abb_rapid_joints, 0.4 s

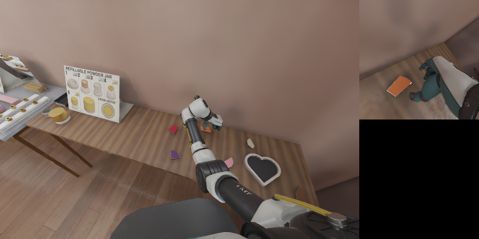R joints 34 -5 62 -42 -96 89, 540 -289 59, 0 -1 -100, -1 -100 1, 48, tips 15 3 124, 15 89 125, 7 43 74, -10 40 66, -22 39 60. Torso joints 391. Base. Camera 82 -10 691, 65 -12 -75, -17 -99 1
MoveAbsJ [34.0,-5.2,61.6,-41.8,-95.6,89.4], vmax, fine, tool0;
g_MoveTo 47.8;
Set_thumb [15.1,3.5,124.0];
Set_index [15.2,89.4,125.4];
Set_middle [6.6,43.1,73.9];
Set_ring [-9.9,40.0,66.2];
Set_little [-21.5,39.3,59.6];
Set_torso [390.5];
Set_base [0.0,0.0,0.0];

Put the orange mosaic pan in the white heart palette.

MoveAbsJ [33.9,-5.0,61.7,-41.6,-95.5,89.4], vmax, fine, tool0;
g_MoveTo 47.4;
Set_index [15.2,89.6,125.4];
Set_middle [6.6,43.0,73.9];
Set_ring [-9.9,40.0,65.4];
Set_little [-21.4,39.4,59.6];
Set_base [8.2,19.6,2.4];
